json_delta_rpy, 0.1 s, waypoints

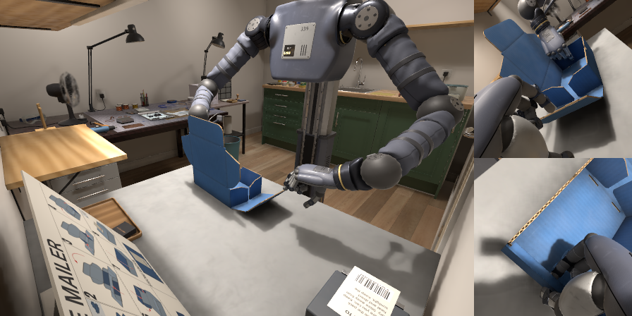R 434 -151 37, 4 -40 -92, -8 91 -40, 0, tips 17 39 122, 16 59 124, 7 45 63, -10 43 56, -22 42 51. L 426 242 97, 5 -42 -90, -13 89 -43, 36, tips 15 -12 124, 15 -82 125, 6 -44 75, -10 -40 66, -21 -39 60. Base. Camera 931 529 440, -64 -66 -39, -72 69 0

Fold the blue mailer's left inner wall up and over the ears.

{"right": {"position": {"x": 0.0, "y": 0.1, "z": -1.0}, "rotation": {"roll": -0.8, "pitch": 0.0, "yaw": 0.0}, "thumb": {"thumb_x": 3.0, "thumb_y": 30.0, "thumb_z": -16.1}, "index": {"index_x": 7.1, "index_y": -31.7, "index_z": -17.7}, "middle": {"middle_x": 0.0, "middle_y": -0.2, "middle_z": 0.1}, "ring": {"ring_x": -0.1, "ring_y": 0.1, "ring_z": -0.2}, "little": {"little_x": 1.0, "little_y": -0.4, "little_z": 0.6}}, "left": {"position": {"x": 2.0, "y": 3.2, "z": -9.3}, "rotation": {"roll": 0.9, "pitch": 0.2, "yaw": 0.5}, "grip": 0.38, "thumb": {"thumb_x": -0.2, "thumb_y": 1.0, "thumb_z": 0.1}, "index": {"index_x": 0.0, "index_y": -0.6, "index_z": 0.0}, "middle": {"middle_x": 0.0, "middle_y": 0.0, "middle_z": 0.2}, "ring": {"ring_x": -0.1, "ring_y": -0.1, "ring_z": 0.7}, "little": {"little_x": 0.3, "little_y": 0.0, "little_z": 0.2}}}
